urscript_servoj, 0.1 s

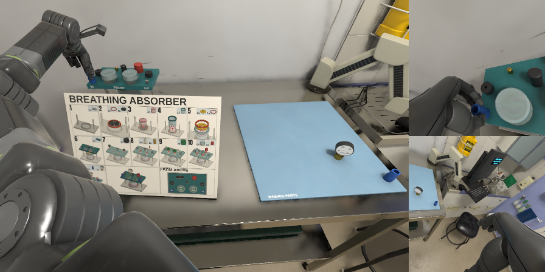R joints 122 65 -61 94 89 -115 28, 364 -385 484, 0 0 -100, 100 0 0, 96, tips 15 -12 123, 21 106 124, 4 106 125, -13 107 122, -28 104 102. L joints 116 92 -104 53 61 -67 35, 288 855 185, 0 2 -100, -31 -95 -2, 14, tips 15 -32 124, 23 -59 125, 6 -62 125, -10 -43 56, -22 -42 51. Torso joints 377. Base. Head 41 45. Camera 52 55 550, 53 46 -71, 66 -75 0
servoj([2.1293, 1.1389, -1.0570, 1.6398, 1.5619, -2.0041, 0.4897]) # right
rq_move(0) # right
set_thumb([0.015, -0.012, 0.123]) # right
set_index([0.021, 0.106, 0.124]) # right
set_middle([0.004, 0.106, 0.125]) # right
set_ring([-0.013, 0.107, 0.122]) # right
set_little([-0.028, 0.104, 0.102]) # right
servoj([2.0202, 1.6005, -1.8185, 0.9242, 1.0683, -1.1657, 0.6149]) # left
rq_move(218) # left
set_thumb([0.015, -0.032, 0.124]) # left
set_index([0.023, -0.059, 0.125]) # left
set_middle([0.006, -0.062, 0.125]) # left
set_ring([-0.010, -0.043, 0.056]) # left
set_little([-0.022, -0.042, 0.051]) # left
set_torso([0.377])
set_base([0.000, 0.000, 0.0000])
set_head([0.7196, 0.7868])

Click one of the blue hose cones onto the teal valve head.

servoj([2.0177, 1.6024, -1.8204, 0.9265, 1.0696, -1.1628, 0.6173]) # left
rq_move(255) # left
set_thumb([0.017, -0.058, 0.113]) # left
set_index([0.021, -0.046, 0.120]) # left
set_middle([0.006, -0.048, 0.119]) # left
set_ring([-0.010, -0.043, 0.057]) # left
set_little([-0.022, -0.042, 0.052]) # left
set_base([0.000, 0.000, 0.0002])
